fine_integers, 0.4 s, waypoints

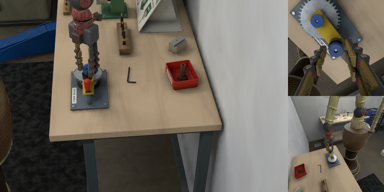R 489 -10 140, -1 0 -100, 56 -83 0, 42. Camera 69 -1293 1181, 34 67 -66, 90 -44 1
48863,-1040,13997,30040,9112,-136,4224

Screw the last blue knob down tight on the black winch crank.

48819,-1035,14060,22830,21629,-90,4226
